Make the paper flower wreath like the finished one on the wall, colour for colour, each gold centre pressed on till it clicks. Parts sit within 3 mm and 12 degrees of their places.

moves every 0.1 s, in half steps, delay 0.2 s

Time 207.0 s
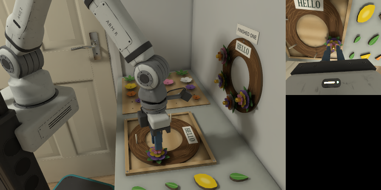C530 R503612367500600500526500404018e449484398

hold
hold
hold
hold
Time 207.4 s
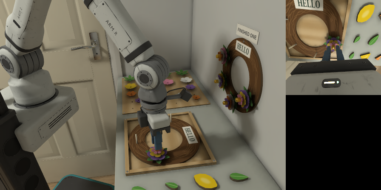C530 R503613367500600500526500404008e449484398

hold
hold
R500504500
R500508500
R500508500
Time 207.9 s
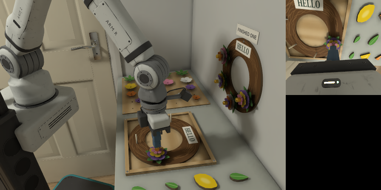C530 R503613367500600500526500404000e450484397

hold
hold
R502508500
R502510500
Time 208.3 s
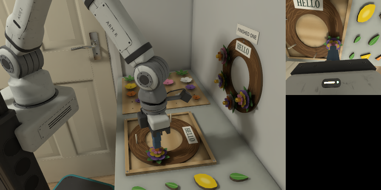C530 R503613367500600500526500404000e450484397

R500514500
R500518500
hold
hold
